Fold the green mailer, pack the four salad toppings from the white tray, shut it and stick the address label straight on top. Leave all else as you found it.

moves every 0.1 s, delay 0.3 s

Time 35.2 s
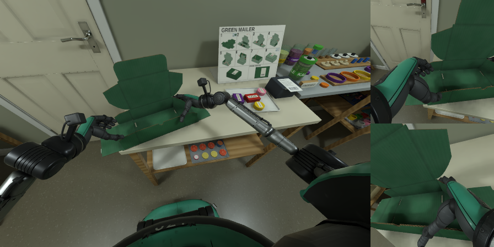C553 R492607350423556469473515595096t515463606i521630607m504630608r487631605l469625583e590583276 L437597316549577542561504421065t515493624i521412625m504413625r487413622l473411609e393583201 E489545

L494505500501499498500i500491500m500489500r500490500l500493497
Lt500505499r500494500l499494497
Rr500500501 L499501500l499494497
L500500500500500500500t500501500
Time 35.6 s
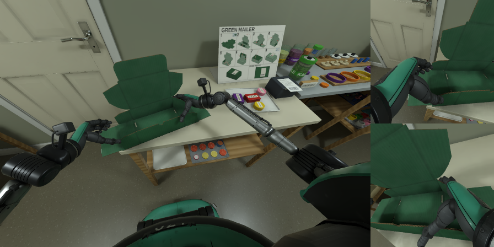C553 R492607350423556469473515595096t515463606i521630607m504630608r488631604l469625583e590583276 L432601315553572546562504422088t515504624i521401625m504402625r487402622l473405607e395581194 E489545

Rr499499501
Rt497502502
R501504499
R502504497
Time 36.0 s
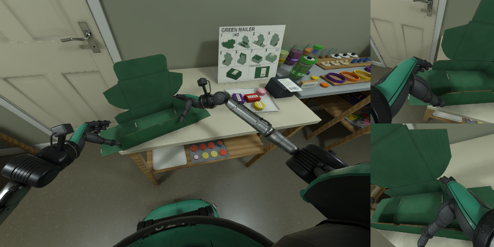C553 R492607350423556469473515595096t515463606i521630607m504630608r488631604l469625583e589583276 L432601315553571546563503422096t515509624i521397625m504397625r487397622l473400604e395581193 E489545

R503504496t496502501
R503504495
Rr500501500
Rt495502501
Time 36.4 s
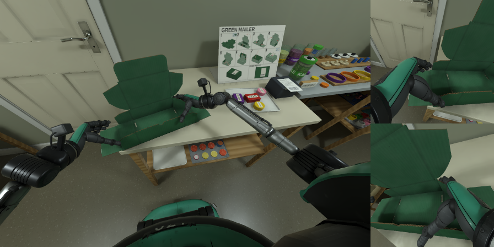C553 R492607350423556469473515595096t516464607i521630607m504630608r487630605l469625583e590583276 L432601315553571546563503422096t515510624i521397625m504397625r487397622l473399604e395581193 E489545

Rt494502501i499498501
hold
hold
Rt494502501i499497502 L500501502500498500500
Rm501498501 L499503505499496500500t500502500i500498500m500498500r500498500l499497499
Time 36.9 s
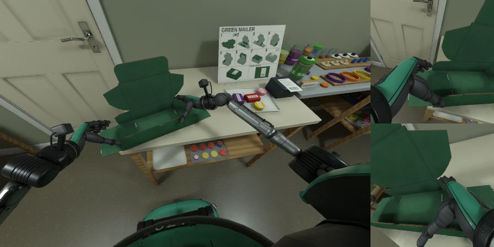C553 R493607349423556469473515595096t516464606i521631606m504631608r487631604l469625583e591583275 L432601315553571546563503422096t515510624i521397625m504397625r487397622l473399604e395581193 E489545

Rt494502501r501499500 L498505509498493500500i500498499r500497500l499497498
Rt493502501 L498506513498490500500
L498507518498489500500t500504499i500495498m500496499r500496498l500496497
L498508521498490500500t501501500i500496499m500499500r500499500l500499500e513519525
Ri500496503 L500506522498493500500t501504497i500488495m500494497r500495497l500495497e508513526
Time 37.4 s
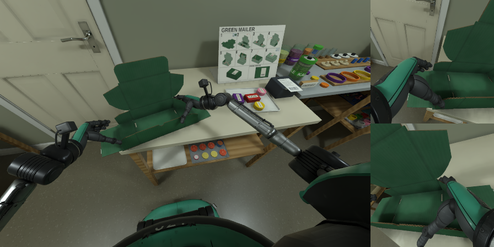C553 R493607349423556469473515595096t516464606i521631606m504631608r488631604l469625583e591583275 L431603318550572549568502427096t515512623i521398625m504395625r487394622l472397603e399587197 E489545

Rm500498501r499500500 L502505521t502499500i500497499m500499500r501500500l500500501
Rt499501500 L503503517500503499500
Rt500501500m500498501 L504503512500508498500i500505502m500503501r500503502l500504503
Rt501500500 L504501506501512498500t502508495m500502500r500506501l500504502
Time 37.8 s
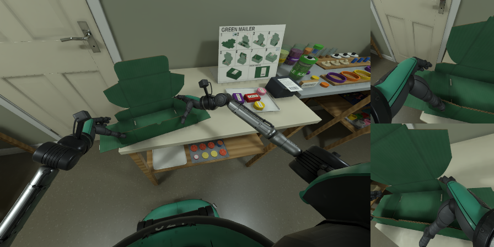C553 R493607349422556470474514595096t511464606i521631606m504631608r488630604l469625583e591583275 L430605325544573552576500435096t513517621i521393624m504392625r487391621l472394601e403592205 E489545

Rt502500500 L506500502502514498500t502505496i500504502m500502500r500506501
Rt502500500m500498501 L507499495502515497500t501504497i500505502m500506501r500505500l500502501
Rt502500500i499497502 L507499489501515496500t500492503i500506502r500499500l500499500
L507499485501513496500t500490504
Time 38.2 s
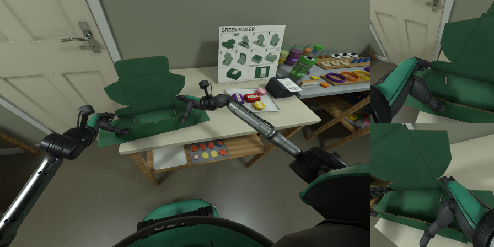C553 R493607349422556471474514596096t511465606i521630607m504630608r487630604l469625583e591583275 L432606331551572547569498428096t514519620i521394624m504393625r488394622l472397603e400591210 E489545

Rt502501501 L506498485500512497500t500502499i500500499r500501500
Rt501501501 L506499487500511498500t500500501i500500499m500502500r500503500l500502501
Rm499499500 L505499491500510499500i500500499m500504500r500505500l500503502
L504500494499508499500i500498499m500504500r500505500
